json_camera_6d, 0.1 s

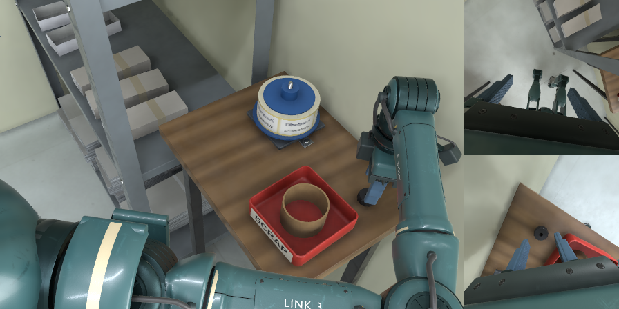R 246 52 801, -1 62 78, -23 76 -61, 50. L -433 -195 715, -1 62 78, 99 13 -8, 110. Base. Camera 712, 1 -62 -78
{"right": {"position": [0.246, 0.052, 0.801], "rotation": [0.974, 0.186, -0.132, -0.228, 0.763, -0.605], "gripper": 0.050}, "left": {"position": [-0.433, -0.195, 0.715], "rotation": [0.151, -0.773, 0.616, 0.988, 0.126, -0.085], "gripper": 0.110}, "base": [0.000, 0.000, 0.000]}

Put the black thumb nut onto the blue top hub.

{"right": {"position": [0.247, 0.053, 0.802], "rotation": [0.996, 0.079, -0.046, -0.090, 0.781, -0.618], "gripper": 0.050}, "left": {"position": [-0.433, -0.195, 0.715], "rotation": [0.151, -0.773, 0.616, 0.988, 0.126, -0.085], "gripper": 0.110}, "base": [0.000, 0.000, 0.000]}
